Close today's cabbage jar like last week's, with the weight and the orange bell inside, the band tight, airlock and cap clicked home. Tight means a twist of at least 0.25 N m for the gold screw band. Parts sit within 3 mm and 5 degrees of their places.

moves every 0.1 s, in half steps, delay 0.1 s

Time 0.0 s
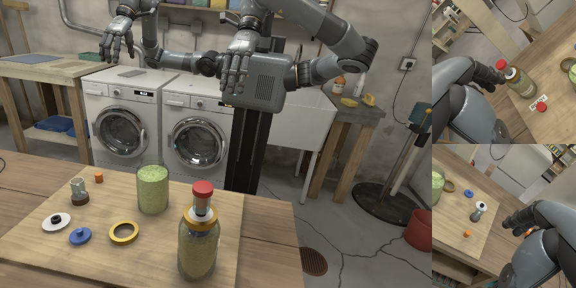C528 R424542483500600500471500404096t517487622i529606624m506607625r482607621e434556572 L518542417500600500529500596096t517513622i529394623m506393625r482393621e611518443

hold
B505500500
B518500500
B533500500
B545500500
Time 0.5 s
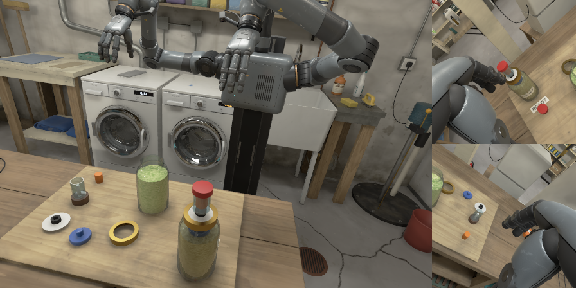C528 R422542477500600499471499404096t517487622i529606624m506607625r482607621e432556565 L516541412500600499529501596096t517513622i529394623m506393625r482393621e609518436

B549500501
B546500501
B534500500
B518500500
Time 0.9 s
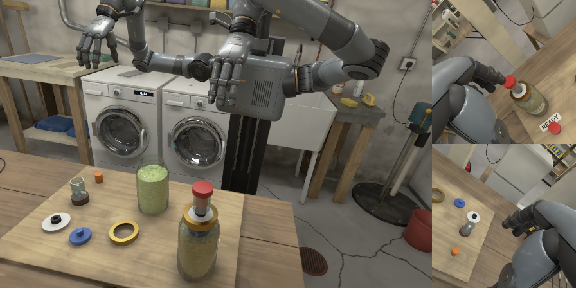C528 R415543455500600501471501404096t517487622i529606623m506607625r482607621e426556546 L510543390500600501529499596096t517513622i529394623m506393625r482393621e603518418

hold
hold
hold
hold
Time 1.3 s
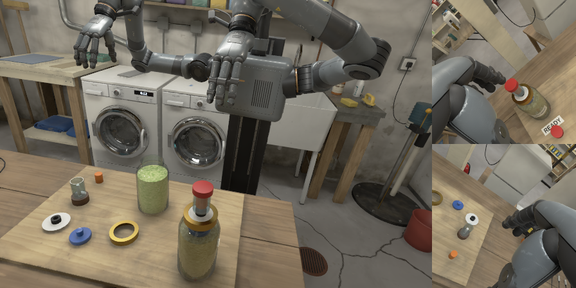C528 R416542457500600500471500404096t517487622i529606623m506607625r482607621e426555545 L510541392500600500529500596096t517513622i529394623m506393625r482393621e603518417

hold
hold
hold
L505498503
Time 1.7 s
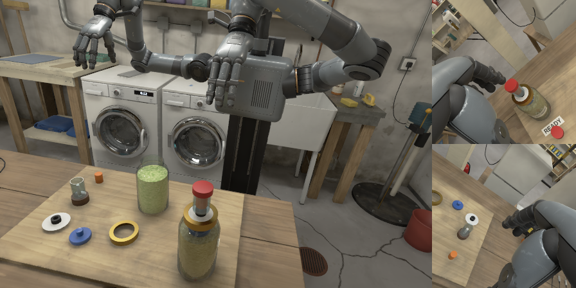C528 R416542456500600500471500404096t517487622i529606623m506607625r482607621e426556545 L510542391500600500529500596096t517513622i529394623m506393625r482393621e603518417

L526500494
L550500482
L579500474
L600500470
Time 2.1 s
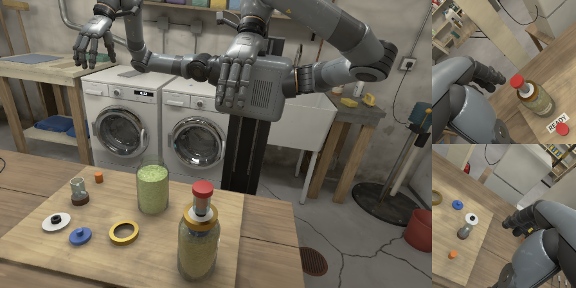C528 R415543456500600500471500404096t517487622i529606623m506607625r482607621e426556545 L520542388500600500529500596096t517513622i529394623m506393625r482393621e613520418

L608498471
L607498469
L605500468
L604500469
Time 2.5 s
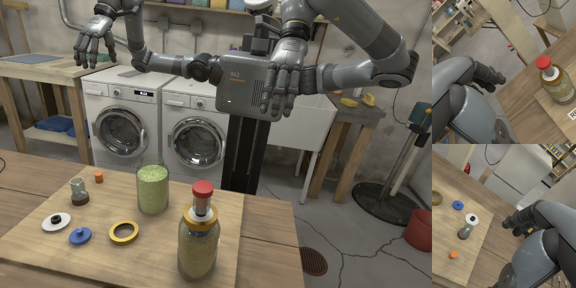C528 R416542456500600500471500404096t517487622i529606623m506607625r482607621e426556545 L543542381500600500529500596096t517513622i529394623m506393625r482393621e632523424

L602500470500500500500
L600500470
L577500478
L551500484
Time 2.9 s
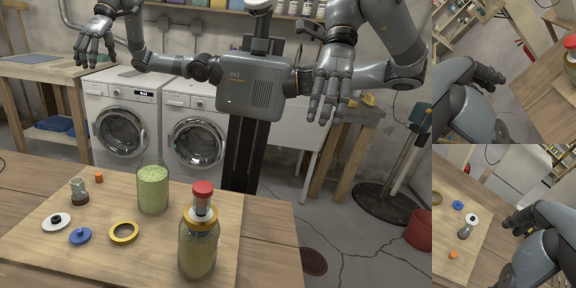C528 R416542456500600500471500404096t517487622i529606623m506607625r482607621e426556545 L562542375499600500529500596096t517513622i529394623m506393625r482393621e644525432

L524500491
hold
L500500500
hold
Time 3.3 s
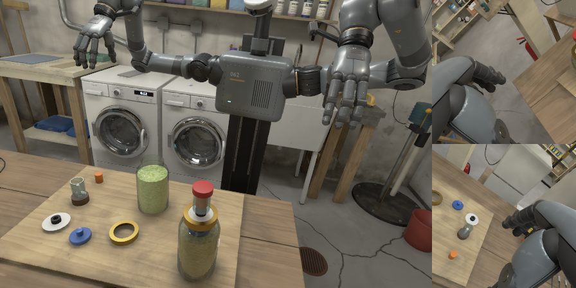C528 R416542456500600500471500404096t517487622i529606623m506607625r482607621e426556545 L567542374500600500529500596096t517513622i529394623m506393625r482393621e648526436

hold
R499500498
R493504495499502498500
R485510489496504495500e498514491
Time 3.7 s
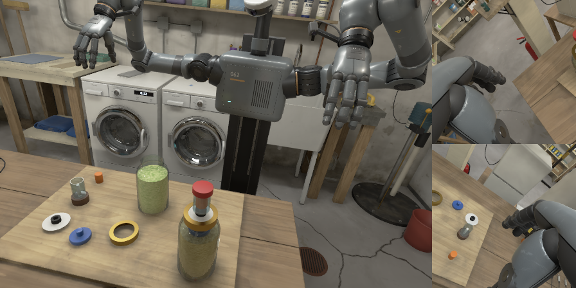C528 R415543455500600499471500404096t517487622i529606623m506607625r482607621e426556545 L567542374500600500529500596096t517513622i529394623m506393625r482393621e648526436

R479516481496504493500e495520481
R476522471495504491500e493524472
R473528460494506489500e492528465
R472532450495506488500e493532460
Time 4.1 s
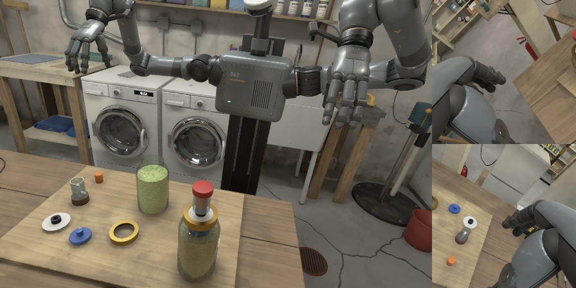C528 R410547449507600496467499406096t517487622i529606623m506607625r482607621e424561540 L567542374500600500529500596096t517513622i529394623m506393625r482393621e648526436

R473536442495506488500e492530450
R480542431497504490500e494532445
R488546419498504491500e495528437
R499544410499502493500e497526427
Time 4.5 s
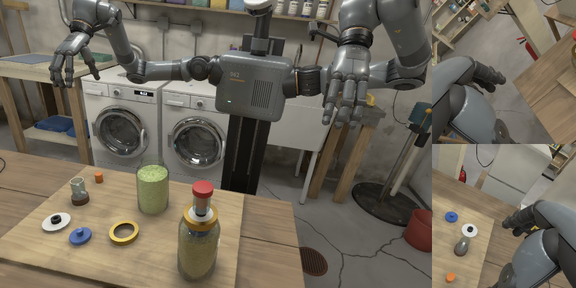C528 R406556434516599494464500407096t517487622i529606623m506607625r482607621e423567527 L567542374500600500529500596096t517513622i529394623m506393625r482393621e648526436

R509542401e500524422
R520538398500498500500e502512421
R528532399503496503500e505504421
R537526400502496506500e509500420
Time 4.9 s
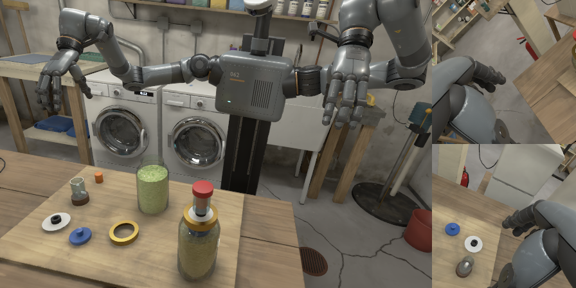C528 R408564415518598495465502407096t517487622i529606623m506607625r482607621e423569514 L567542374500600500529500596096t517513622i529394623m506393625r482393621e648526436

R540518404502496509500e510490427
R542510413502494512500
R541504424501494514500
R539502434501496514500e514484447
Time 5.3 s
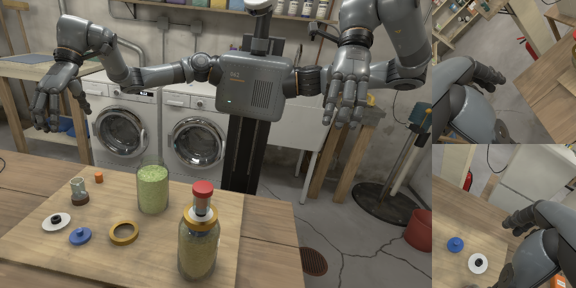C528 R418567393509600499469502405096t517487622i529606623m506607625r482607621e426566494 L567542374500600500529500596096t517513622i529394623m506393625r482393621e648526436

R534498446500496513500e513484456
R525496458499496511500e510486468
R518496472499498508500e508490478
R511498485499498506500e503490487
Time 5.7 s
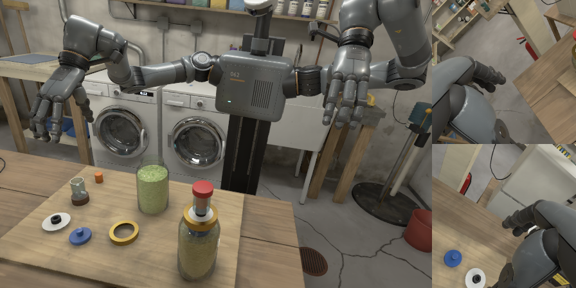C528 R423567384501600500471500404096t517487622i529606623m506607625r482607621e428563486 L567542374500600500529500596096t517513622i529394623m506393625r482393621e648526436

Re500496497
R500498500500500500500
hold
hold
R500500500
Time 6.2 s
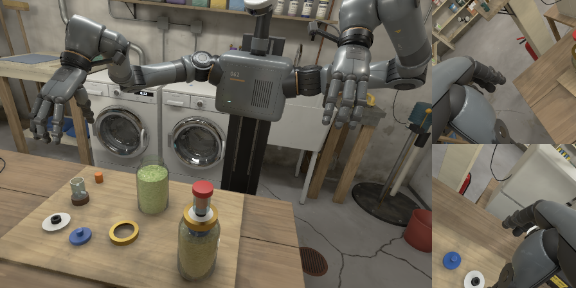C528 R424567383500600500471500404096t517487622i529606623m506607625r482607621e428563485 L567542374500600500529500596096t517513622i529394623m506393625r482393621e648526436

Rm500495500r500499500
Rm500471496r502482501
Rm500447478r504452490
Ri500499500m500447461r505438462
Rm500467456r503455450
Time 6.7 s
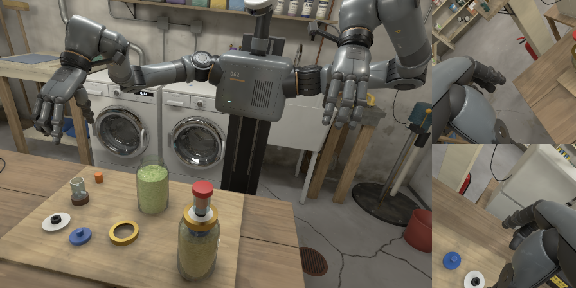C528 R424567383500600500471500404077t517487622i529606624m506556604r486559610e428563485 L567542374500600500529500596096t517513622i529394623m506393625r482393621e648526436

hold
Rr500497480
Rm500499496r500500492
R500502500t500502501i499494502r500500495
